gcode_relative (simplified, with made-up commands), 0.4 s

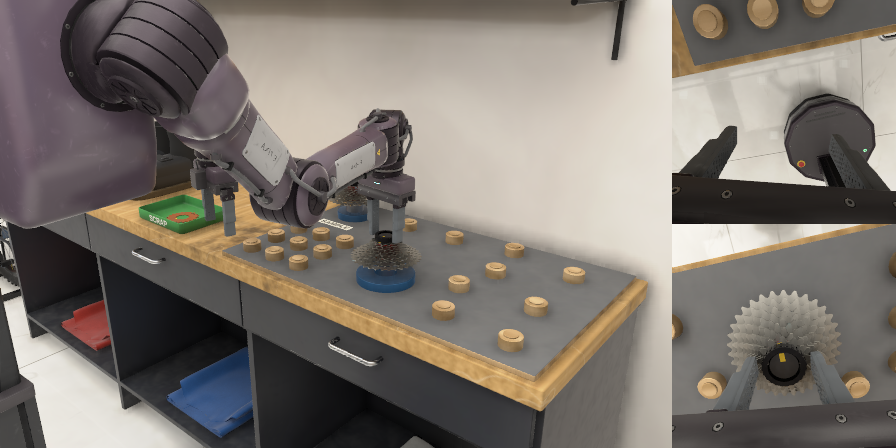R 641 -103 896, 0 0 -100, 16 99 0, 53. L 445 161 919, 0 0 -100, -33 -94 0, 93. Base. Camera -314 -757 1355, 72 59 -36, 63 -78 -2

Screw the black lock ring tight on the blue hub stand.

T1 G91 G1 X0.5 Y-0.7 Z-0.3 A0.3 B-0.3 C44.5 S53.0
